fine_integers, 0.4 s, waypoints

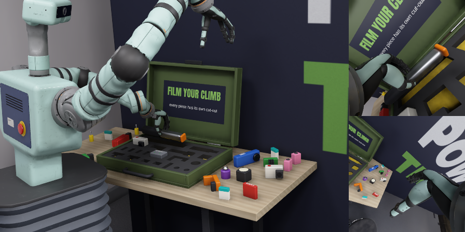R 377 -447 525, 0 0 -100, 100 0 0, 81, tips 13 -10 103, 18 89 104, 3 90 105. L 549 93 96, 19 7 -98, -94 -26 -21, 23, tips 12 -21 104, 17 -57 105, 3 -57 105. Base. Camera -648 -1624 780, 57 77 -29, 79 -61 -6
37719,-44663,52520,22215,22190,0,8060,1259,-1034,10330,1784,8898,10428,338,8962,10528,54930,9278,9559,-23559,17914,-1650,2330,1190,-2099,10428,1689,-5664,10543,304,-5715,10495,0,0,0

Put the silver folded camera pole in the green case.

37676,-44564,52557,22229,22214,-3,8060,1258,-1031,10331,1785,8896,10429,337,8961,10529,54916,9273,8408,-23589,17864,-1580,961,1366,-4496,9633,1666,-4005,10017,349,-4859,10194,19,9,-9
